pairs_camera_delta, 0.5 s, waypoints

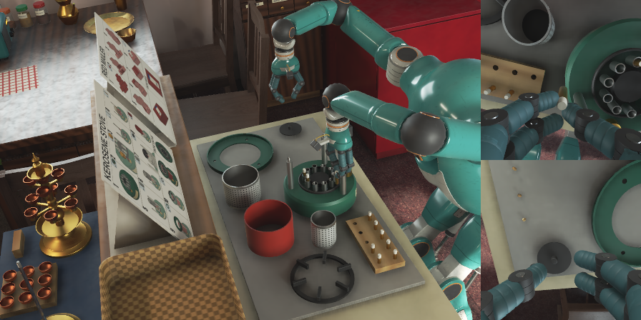R 155 -213 2005, 10 79 60, -98 20 -9, 25, tips 0 -22 146, 12 20 147, -12 20 147. L 273 28 1676, 12 80 59, -44 -49 75, 0, tips 0 10 145, 12 -10 147, -12 -5 146. Base. Camera 1245, -11 -79 -60

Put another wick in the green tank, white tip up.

R: position x=+0 y=+0 z=+0 rotation rx=-0.1 ry=+0.0 rz=+0.0 grip=+1 thumb thumb_x=+0 thumb_y=+0 thumb_z=+0 index index_x=+0 index_y=+0 index_z=+0 middle middle_x=+0 middle_y=+0 middle_z=+0 | L: position x=-62 y=-59 z=+108 rotation rx=-2.1 ry=-15.6 rz=-11.3 thumb thumb_x=+0 thumb_y=-2 thumb_z=-1 index index_x=+0 index_y=+4 index_z=-2 middle middle_x=+0 middle_y=+0 middle_z=+0 | base forward=+0 left=+0 turn_left=+0.0
